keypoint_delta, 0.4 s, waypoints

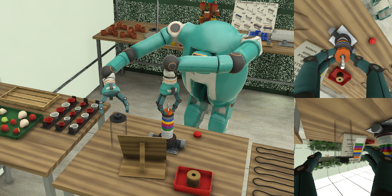R -156 827 1360, 21 50 -84, 97 1 25, 109, tips 0 -64 146, 12 63 147, -12 63 147. L 104 772 1273, 0 100 0, 93 0 37, 31, tips 0 24 145, 12 -24 147, -12 -23 147. Base. Camera 975, 0 49 87, 100 -1 0

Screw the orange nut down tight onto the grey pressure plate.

R500500500505499501496499499t500500500i500500500m500500500 L500500500499500522501499478t500507500i500494500m500494500 B500500500
